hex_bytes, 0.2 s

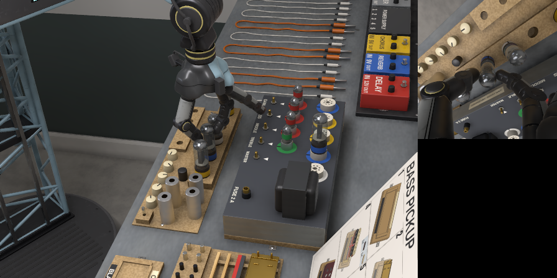R -55 785 1097, 0 100 0, 79 0 61, 27, tips 0 -26 176, 30 124 157, 0 25 179, -30 125 157. Camera 867, -4 59 80, 100 7 0

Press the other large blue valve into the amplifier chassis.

8068047C1800800800ECD8008267F48007BF83B8007AF7E38007BD83C
